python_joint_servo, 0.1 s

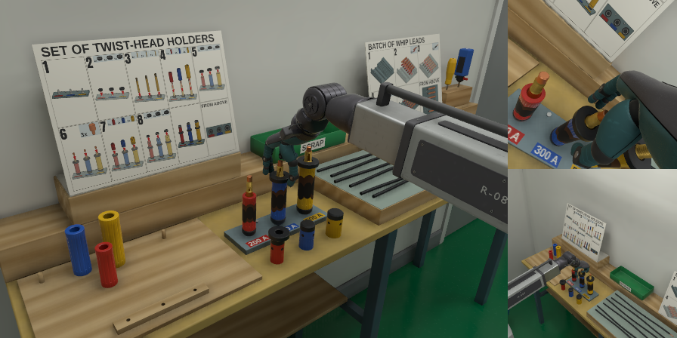R joints 8 95 88 0 -58 -1, 721 -84 144, 0 0 -100, 99 -14 0, 64, tips 15 8 122, 24 87 123, 6 87 123, -9 31 78, -18 32 70. Torso joints 594. Base. Camera 145 581 572, 64 -64 -43, -71 -71 1
arm.servo_j([0.148, 1.659, 0.088, 0.005, -1.015, -0.009])
arm.gripper.move(0.064)
arm.move_thumb(0.015, 0.008, 0.122)
arm.move_index(0.024, 0.087, 0.123)
arm.move_middle(0.006, 0.087, 0.123)
arm.move_ring(-0.009, 0.031, 0.078)
arm.move_little(-0.018, 0.032, 0.070)
torso.move(0.594)
base.move(0.000, 0.000, 0.000)

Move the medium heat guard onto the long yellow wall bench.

arm.gripper.move(0.058)
arm.move_thumb(0.015, 0.011, 0.122)
arm.move_index(0.024, 0.084, 0.123)
arm.move_middle(0.006, 0.083, 0.123)
arm.move_little(-0.018, 0.031, 0.070)
